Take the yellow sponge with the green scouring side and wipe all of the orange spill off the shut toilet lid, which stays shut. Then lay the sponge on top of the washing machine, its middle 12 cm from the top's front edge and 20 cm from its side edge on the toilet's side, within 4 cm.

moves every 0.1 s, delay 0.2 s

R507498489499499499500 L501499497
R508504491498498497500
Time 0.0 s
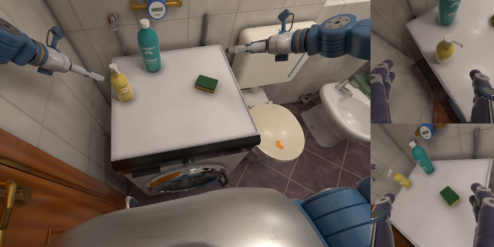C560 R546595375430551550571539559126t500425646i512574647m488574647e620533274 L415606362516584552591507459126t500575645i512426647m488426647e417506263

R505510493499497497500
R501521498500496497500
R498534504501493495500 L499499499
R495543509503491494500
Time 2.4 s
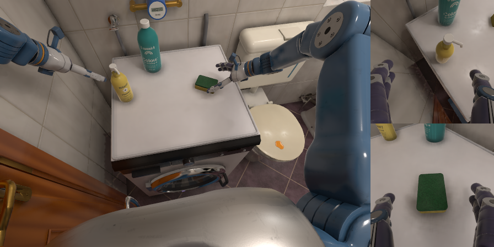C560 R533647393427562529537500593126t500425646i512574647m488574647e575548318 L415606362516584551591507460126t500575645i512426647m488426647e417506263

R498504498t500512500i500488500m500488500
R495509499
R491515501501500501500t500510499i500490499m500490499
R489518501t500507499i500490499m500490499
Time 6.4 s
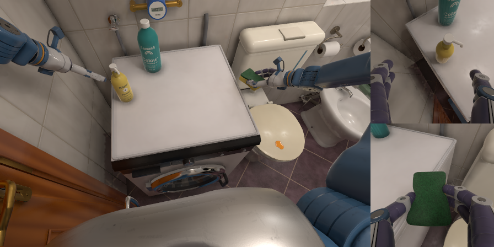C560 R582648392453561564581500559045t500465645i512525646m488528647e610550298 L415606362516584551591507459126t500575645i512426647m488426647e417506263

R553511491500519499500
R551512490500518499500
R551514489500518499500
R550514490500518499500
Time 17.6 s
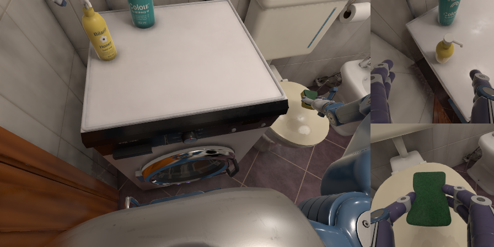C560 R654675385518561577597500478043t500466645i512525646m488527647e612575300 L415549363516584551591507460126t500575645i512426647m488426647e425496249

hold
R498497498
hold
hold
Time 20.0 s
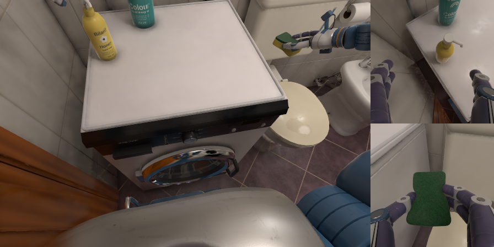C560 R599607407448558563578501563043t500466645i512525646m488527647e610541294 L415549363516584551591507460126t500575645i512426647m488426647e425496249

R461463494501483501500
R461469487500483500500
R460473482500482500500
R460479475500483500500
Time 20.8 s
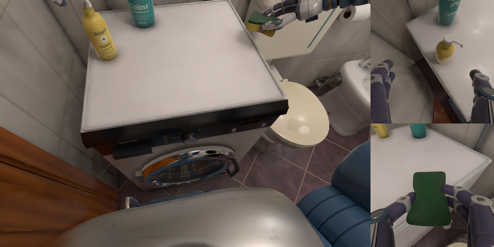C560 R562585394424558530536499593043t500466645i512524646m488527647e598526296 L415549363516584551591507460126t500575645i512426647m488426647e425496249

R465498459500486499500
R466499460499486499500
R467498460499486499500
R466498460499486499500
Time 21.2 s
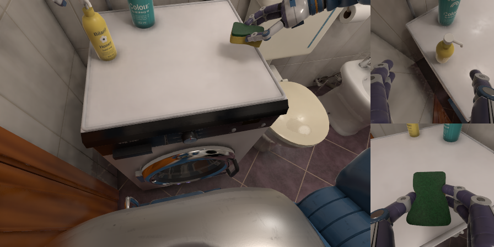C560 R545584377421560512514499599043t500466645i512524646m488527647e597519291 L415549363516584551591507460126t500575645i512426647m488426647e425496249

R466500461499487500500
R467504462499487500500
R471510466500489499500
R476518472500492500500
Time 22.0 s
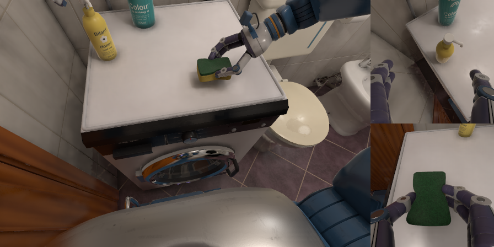C560 R521594351422561487484500599043t500466645i512524646m488527647e585511290 L415549363516584551591507460126t500575645i512426647m488426647e425496249

R500510496
hold
hold
hold
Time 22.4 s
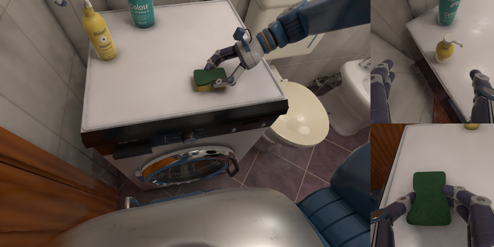C560 R520600350422561487484500599043t500466645i512525646m488527647e585513292 L415549363516584551591507460126t500575645i512426647m488426647e425496249

hold
hold
R503499498
hold
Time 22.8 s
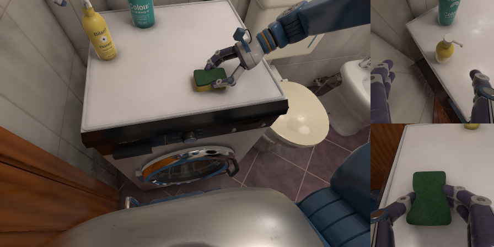C560 R520600350422561487484500599043t500466645i512525646m488527647e585513292 L415549363516584551591507460126t500575645i512426647m488426647e425496249

hold
hold
R502500498t500503500i500499500m500498499
Rt500493501i500512501m500510501
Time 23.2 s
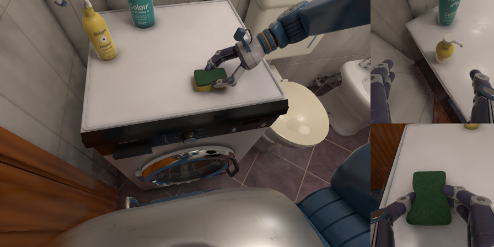C560 R520600350422561487484500599043t500466645i512525646m488527647e585513292 L415549363516584551591507460126t500575645i512426647m488426647e425496249

R502500498t500482501i500526501m500523501
Rt500481500i500527500m500525500
Rt500485499i500520499m500519499
R502498499t500493499
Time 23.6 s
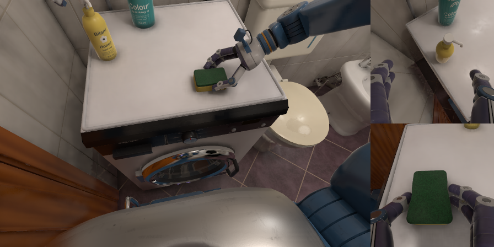C560 R521600350422561487484500599079t500450646i512546648m488546648e585513292 L415549363516584551591507460126t500575645i512426647m488426647e425496249

R506491499i500503499m500503499
R511481499
R516470500
R520463501
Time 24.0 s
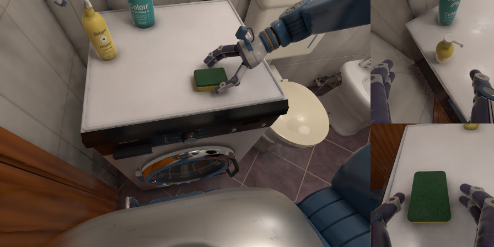C560 R523596350422561488484500599094t500444645i512555647m488555647e588512290 L415549363516584551591507460126t500575645i512426647m488426647e425496249

R522460501
R522461501
R518468501
R512477500
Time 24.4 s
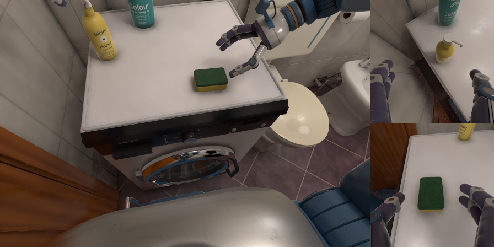C560 R531580352422561488484500599094t500443645i512555647m488555647e594511282 L415549363516584551591507460126t500575645i512426647m488426647e425496249

R507488499
R503496498
hold
hold
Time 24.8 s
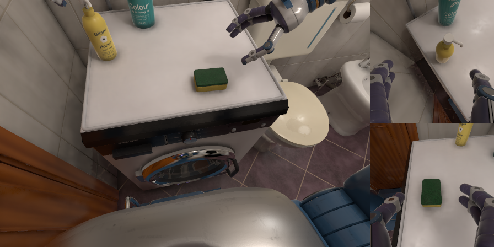C560 R534574352422561488484500599094t500443645i512555647m488555647e596510280 L415549363516584551591507460126t500575645i512426647m488426647e425496249

hold
hold
hold
hold
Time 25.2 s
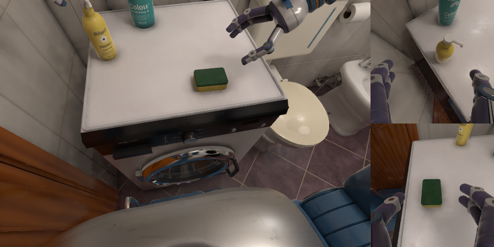C560 R534574352422561487484500599094t500443645i512555647m488555647e595510280 L415549363516584551591507460126t500575645i512426647m488426647e425496249

hold
hold
hold
hold
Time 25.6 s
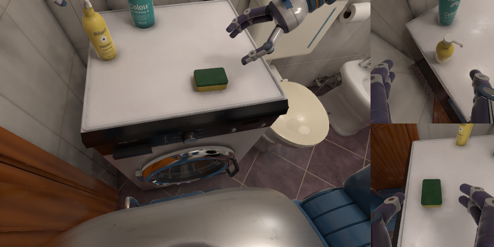C560 R534574352422561487484500599094t500443645i512555647m488555647e595510280 L415549363516584551591507460126t500575645i512426647m488426647e425496249

hold
hold
hold
hold
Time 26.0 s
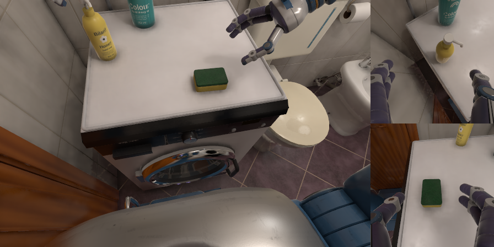C560 R534574352422561487484500599094t500443645i512555647m488555647e595510280 L415549363516584551591507460126t500575645i512426647m488426647e425496249

hold
hold
hold
hold
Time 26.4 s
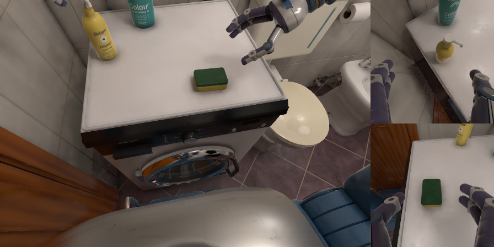C560 R534574352422561487484500599094t500443645i512555647m488555647e595510280 L415549363516584551591507460126t500575645i512426647m488426647e425496249

done
